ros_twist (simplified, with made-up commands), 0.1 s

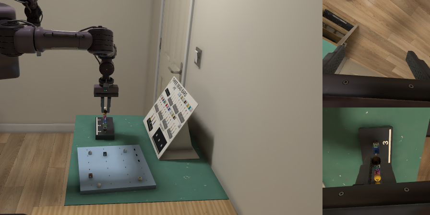R 499 -139 142, 0 0 -100, -91 42 0, 15. L 350 374 320, 0 0 -100, 0 100 0, 110. Base. Camera -267 -1477 764, 59 72 -36, 79 -61 8

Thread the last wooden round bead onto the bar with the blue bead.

right_twist: {linear: {x: -0.003, y: -0.003, z: -0.068}, angular: {x: 0.00, y: 0.00, z: 0.00}}
right_gripper: {position: 0.000}
left_twist: {linear: {x: 0.000, y: 0.000, z: 0.000}, angular: {x: 0.00, y: 0.00, z: 0.00}}
left_gripper: {position: 0.110}
cmd_vel: {linear: {x: 0.000, y: 0.000}, angular: {z: 0.00}}
